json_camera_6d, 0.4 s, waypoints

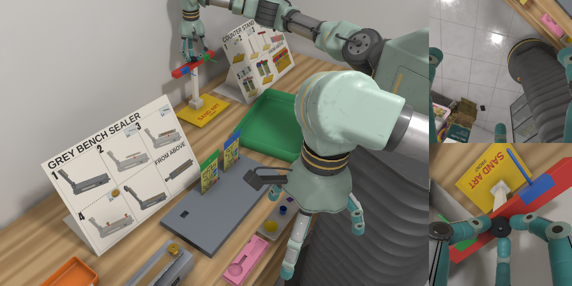R -80 -327 1364, 1 75 66, -95 -19 24, 26, tips 0 -21 145, 19 10 145, -14 13 144. L 145 136 569, 2 75 66, -51 -56 66, 142, tips 0 82 147, 71 -41 147, -71 -41 147. Base. Camera 892, -1 -75 -66
{"right": {"position": [-0.080, -0.327, 1.364], "rotation": [-0.309, 0.628, -0.714, -0.951, -0.193, 0.242], "gripper": 0.026, "thumb": [0.000, -0.021, 0.145], "index": [0.019, 0.010, 0.145], "middle": [-0.014, 0.013, 0.144]}, "left": {"position": [0.145, 0.136, 0.569], "rotation": [-0.862, 0.345, -0.371, -0.506, -0.561, 0.655], "gripper": 0.142, "thumb": [0.000, 0.082, 0.147], "index": [0.071, -0.041, 0.147], "middle": [-0.071, -0.041, 0.147]}, "base": [0.000, 0.000, 0.000]}

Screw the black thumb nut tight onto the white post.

{"right": {"position": [-0.074, -0.340, 1.327], "rotation": [-0.224, 0.644, -0.732, -0.975, -0.136, 0.178], "gripper": 0.028, "thumb": [0.000, -0.022, 0.145], "index": [0.020, 0.011, 0.146], "middle": [-0.018, 0.013, 0.145]}, "left": {"position": [0.146, 0.136, 0.568], "rotation": [-0.862, 0.345, -0.371, -0.506, -0.561, 0.655], "gripper": 0.142, "thumb": [0.000, 0.082, 0.147], "index": [0.071, -0.041, 0.147], "middle": [-0.071, -0.041, 0.147]}, "base": [0.000, 0.000, 0.000]}
